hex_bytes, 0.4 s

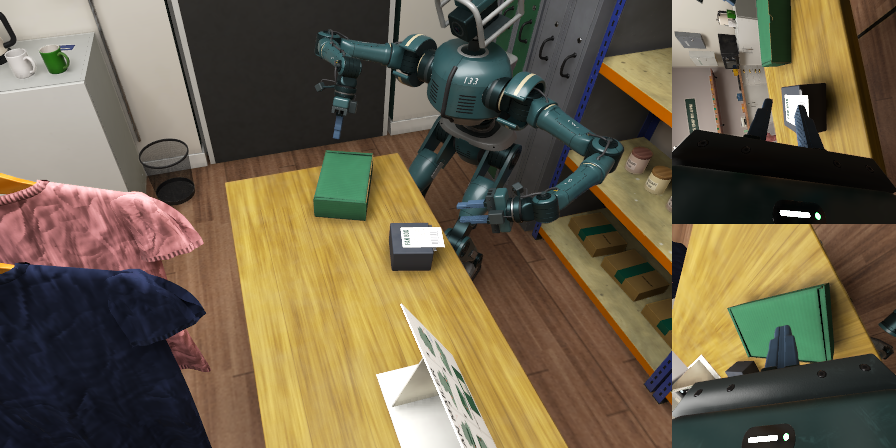R -14 916 1336, -20 90 -38, 14 41 90, 0. L 329 939 993, -86 38 34, 29 91 -30, 32. Base. Camera 1884, -1 70 71, 100 2 0

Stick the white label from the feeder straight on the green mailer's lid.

800800800800800800FFF6D28C66AC8D46445BAB48800800800
